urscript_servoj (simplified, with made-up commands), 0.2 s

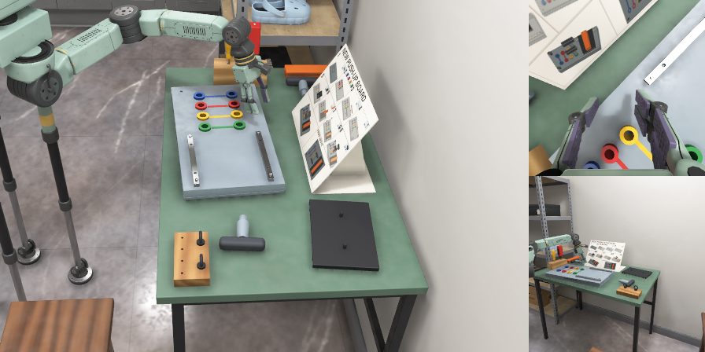R joints -84 97 83 82 87 79 14, 733 405 112, 32 5 -94, -20 -97 -12, 58. Torso joints 606. Base. Camera 1365 -1124 1197, -28 71 -64, 91 41 6
servoj([-1.4664, 1.6888, 1.4479, 1.4375, 1.5182, 1.3769, 0.2405])
rq_move(131)
set_torso([0.606])
set_base([0.000, 0.000, 0.0000])

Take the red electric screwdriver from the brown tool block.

servoj([-1.5582, 1.6768, 1.4415, 1.5278, 1.5914, 1.2768, -0.0343])
set_base([0.000, 0.000, -0.0001])
